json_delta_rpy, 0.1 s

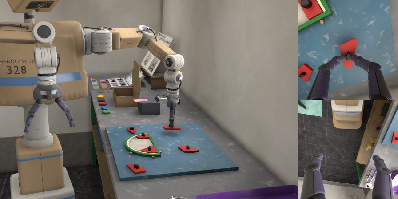R 346 23 250, 0 0 -100, 0 100 0, 126, tips 0 -74 146, 0 74 147. L 21 630 67, 1 0 -100, -87 50 0, 10, tips 0 14 145, 0 -12 146. Base. Camera 1545 -97 693, -89 35 -29, 37 93 1

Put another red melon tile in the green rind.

{"left": {"position": {"x": 10.8, "y": -16.6, "z": 4.1}, "rotation": {"roll": 0.0, "pitch": -0.1, "yaw": -10.1}, "grip": 0.00, "thumb": {"thumb_x": 0.0, "thumb_y": -1.9, "thumb_z": -1.1}, "index": {"index_x": 0.0, "index_y": 3.0, "index_z": -1.7}}}
